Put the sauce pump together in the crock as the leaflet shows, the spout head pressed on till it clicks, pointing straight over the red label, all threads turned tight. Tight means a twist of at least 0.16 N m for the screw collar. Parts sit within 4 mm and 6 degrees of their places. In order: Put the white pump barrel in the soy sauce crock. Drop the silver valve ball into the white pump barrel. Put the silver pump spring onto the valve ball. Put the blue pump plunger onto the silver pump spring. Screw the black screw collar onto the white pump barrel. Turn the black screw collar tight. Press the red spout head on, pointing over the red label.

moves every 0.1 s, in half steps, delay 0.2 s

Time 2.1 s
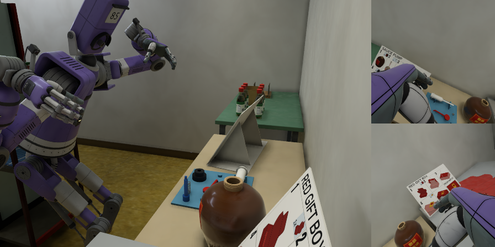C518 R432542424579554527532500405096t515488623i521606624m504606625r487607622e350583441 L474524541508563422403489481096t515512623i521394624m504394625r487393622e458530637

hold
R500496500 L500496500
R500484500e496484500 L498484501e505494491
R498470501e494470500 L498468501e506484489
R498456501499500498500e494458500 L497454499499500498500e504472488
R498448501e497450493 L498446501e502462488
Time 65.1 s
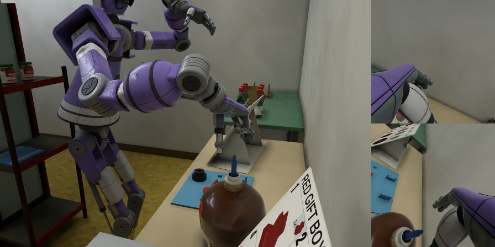C518 R532567417520597484573497569096t515489623i523605625m506605626r490540566e443538436 L515490548507563422402489482096t515512623i521394624m504394625r487393622e493505639

R480530597505490507500t499511500i500488500m500488500
R480534604505490507500t499509500i500489500m500488500
R480538604505488507500i500490500m500488500
R482540601506488508500t500506500i501500500m500499500
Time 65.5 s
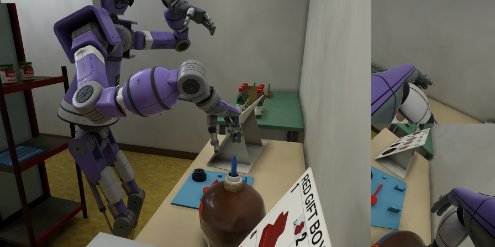C518 R528573437517598487568498573068t515507625i523589626m506590626r490540566e437545438 L515490548507563422402489482096t515512623i521394624m504394625r487393622e493505639

R480546602506488508500t501509499i500499500m500500499r500500498
R480548597505490507500t500501500i500498500m500498500r500500501e490538528
R481552599505490507500t500501500m500495500r500500499
R482552596505490507500t500496500i500499500m500498500r500500501
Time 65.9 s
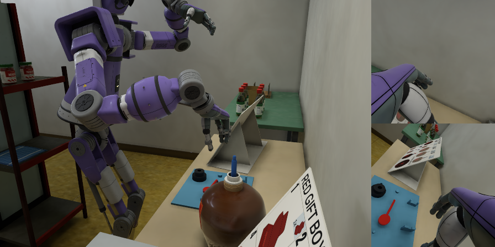C518 R523582458513599491562499578056t515515624i524585626m506586625r490540565e434552443 L515490548507563422402489482096t515512623i521394624m504394625r487393622e494505639

R482556596505490507500i500499500m500499500
R481558595505490507500
R482556592503490507500
R481560595502492506500
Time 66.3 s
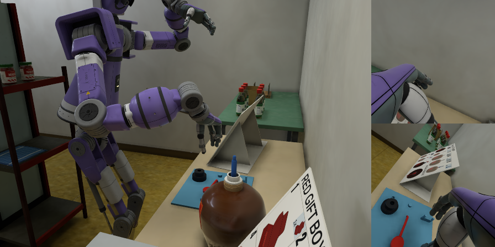C518 R519593477509600495557499582057t515511624i523583626m506583625r490540566e433559449 L515490548507563422402489482096t515512623i521394624m504394625r487393622e494505639

R482562592504492505500
R482566588505492507500
R483568579505490507500
R488566559503490507500e506524541
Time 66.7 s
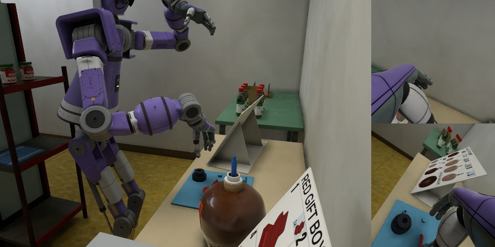C518 R515606496504600498552500585057t515511624i523583626m506583625r490540566e433565458 L515490548507563422402489482096t515512623i521394624m504394625r487393622e494505639

R493554535502490506500e509516531
R498532516502494504500
hold
hold
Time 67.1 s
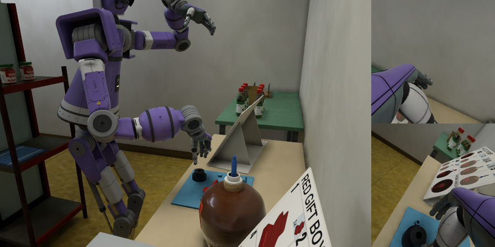C518 R514617505500600500546500589057t515511624i523583626m506583625r490540566e434569464 L515490548507563422402489482096t515512623i521394624m504394625r487393622e494505639

hold
R500520500
R501540502
R501552502
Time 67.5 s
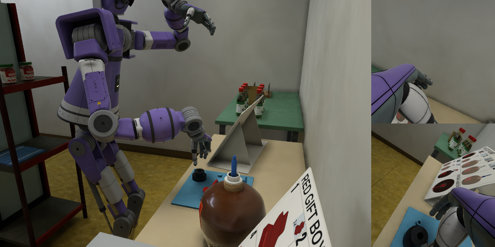C518 R514618505500600500547500589057t515511624i523583626m506583625r490540566e434569464 L515490548507563422402489482096t515512623i521394624m504394625r487393622e493505639

R502550499t500503500i500498500m500497500
R500544500500498500500i500499500m500499500
R498534501t500509499i500496499m500496499r500500498
R500518500t500501500i500499500m500499500r500500501
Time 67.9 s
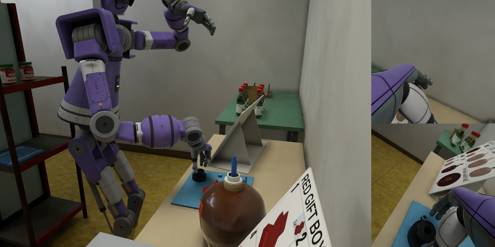C518 R514629505500600500546500589054t515513624i523581626m506581625r490540566e435570467 L515490548507563422402489482096t515512623i521394624m504394625r487393622e494505639

Rt500507500i500496500m500496500r500500499
Rt500497500i501500500m500500501r500500501
Rt500501500i500498500m500498500
Rt500505500i500493500m500494500
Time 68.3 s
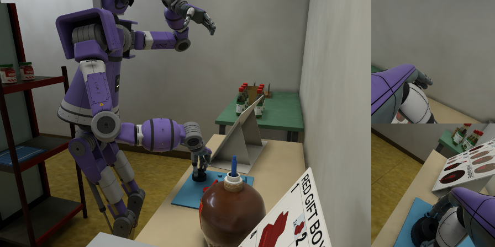C518 R514631506500600500546500589046t515517624i524578625m506578625r490540566e435571468 L515490548507563422402489482096t515512623i521394624m504394625r487393622e494505639

Rt500511500i500488500m500488500
Rt500501500i500499500m500499500
Rt500506499i500498499m500498499r500500499
Rt501514497i499495499m500497498r500500497
Rt502518496i499492498m500492497
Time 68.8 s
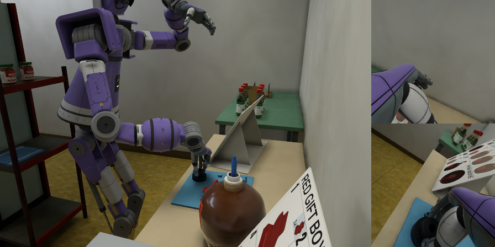C518 R514631505500600500546500589038t515520625i524573626m506573626r490540566e435571468 L515490548507563422402489482096t515512623i521394624m504394625r487393622e494505639

Rt502515497r500500497
Rt502516497i499489498m500491498r500500497
Rt501513498i499491499m500493499
Rt501511498i499493499m500495499r500500497
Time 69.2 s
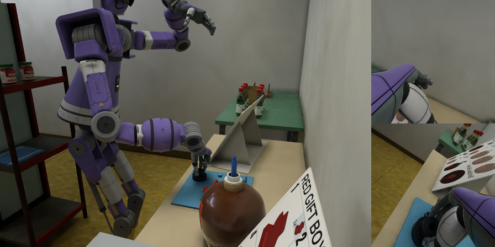C518 R514631505500600500546500589035t515523624i524573625m506572624r490540563e435571468 L515490548507563422402489482096t515512623i521394624m504394625r487393622e494505639

R500494500r500501497
R500470500
R500442496500504500500r500501497
R506422474500510500500
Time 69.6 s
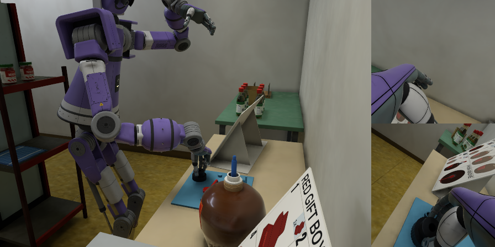C518 R514630506500600500546500589035t515522624i524573625m507572625r490541559e435570467 L515490548507563422402489482096t515512623i521394624m504394625r487393622e494505639

R510420450500518500500
R516416430500522500500t501514497i499493499m500494499r500501499
R517420421500522500500t501516496i499492498m499493498e497476462
R517420417502520499500t502517496i499491498r500502499e500474463
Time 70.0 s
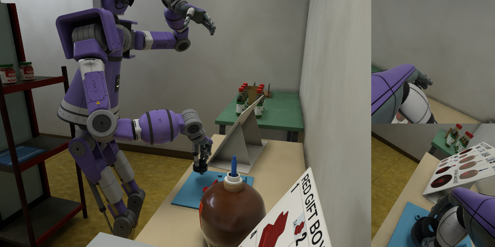C518 R515614499500600500554500584035t515522624i524573625m507572625r490542556e433567460 L515490548507562422402489482096t515512623i521394624m504394625r487393622e493505639

R517420417501522502500t501515496
R516418415501522502500t501513497i499492499m500494498
R517420417500522500500t501511498i499493499m500495499
R518418414500522500500
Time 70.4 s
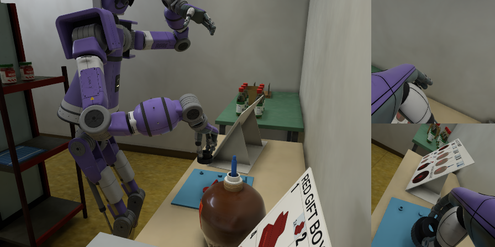C518 R519598482500600500566500575035t515523624i524573625m506571625r490544555e433561452 L515490548507562422402489482096t515512623i521394624m504394625r487393622e493505639

R518418414500520500500
R518422412500520500500
R519428410500520500500
R521432405500522500500
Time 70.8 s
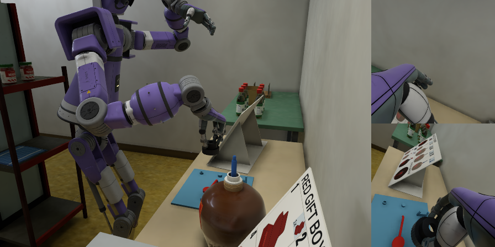C518 R522581464500600500576500565035t515522624i523573625m506571625r490544555e436553444 L515490548507563422402489482096t515512623i521394624m504394625r487393622e493505639

R519438401498524501500
R520450398498526501500
R522458391498526501500
R522470391500524500500t501513497
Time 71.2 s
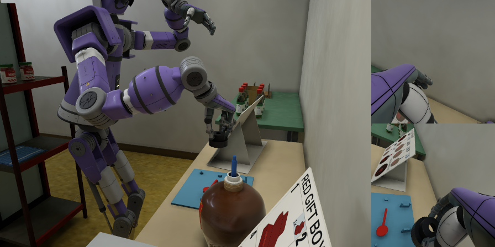C518 R526568445500600500586500551035t515522624i523573625m506571625r490544555e440544439 L515490548507563422402489482096t515512623i521394624m504394625r487393622e493505639

R522478393499522498500t501515496i499492498m500494498
R520486407497520499500t501517496i499491498m500493498
R514494429497516499500
R506500463
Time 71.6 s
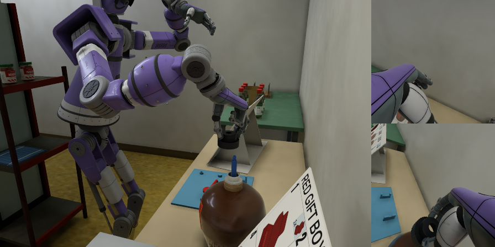C518 R531562422500600501593500536035t515523624i523573625m506571625r490544555e446536436 L515490548507563422402489482096t515512623i521394624m504394625r487393622e493505639

R503502486498504501500t502517496
Rt502514497i499492499m500494498
Rt501511498i500493499m500495499
R501502502
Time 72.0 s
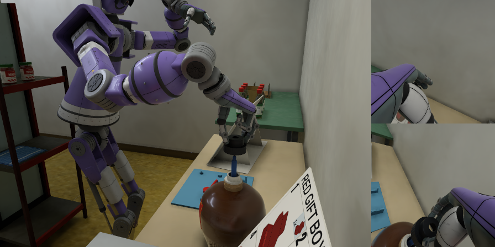C518 R532562415499600500595500531034t515523624i523573625m506571625r490544555e448534436 L515490548507563422402489482096t515512623i521394624m504394625r487393622e493505639

R500514500
R499530498
R499548498
R499556498
